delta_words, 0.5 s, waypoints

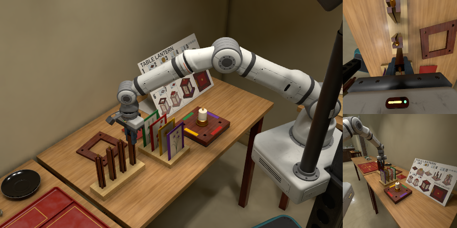R -153 1030 1172, 0 100 1, -76 0 65, 20. Base. Camera 1193, 0 61 79, 100 0 0

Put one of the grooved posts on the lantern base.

R left 8 up 53 away 50 tipaway 0 close 10
